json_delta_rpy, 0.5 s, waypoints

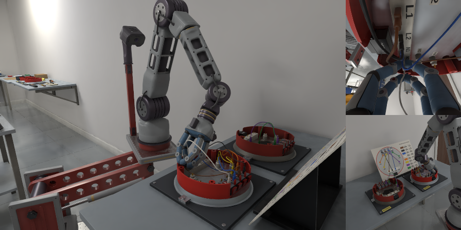R 291 -433 72, -59 -24 -77, 37 -93 0, 0, tips 18 -7 145, 18 8 146, -18 6 147, -18 -4 147. Base. Camera 23 -1037 414, 34 90 -27, 93 -36 -2

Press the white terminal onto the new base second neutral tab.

{"arm": {"position": {"x": 0.3, "y": 0.3, "z": -4.3}, "rotation": {"roll": 0.1, "pitch": 0.1, "yaw": 0.0}, "thumb": {"thumb_x": 0.7, "thumb_y": 22.8, "thumb_z": -14.0}, "index": {"index_x": 0.0, "index_y": -36.3, "index_z": -24.4}, "middle": {"middle_x": 0.0, "middle_y": -37.8, "middle_z": -26.9}, "ring": {"ring_x": 0.0, "ring_y": 37.7, "ring_z": -27.8}}}
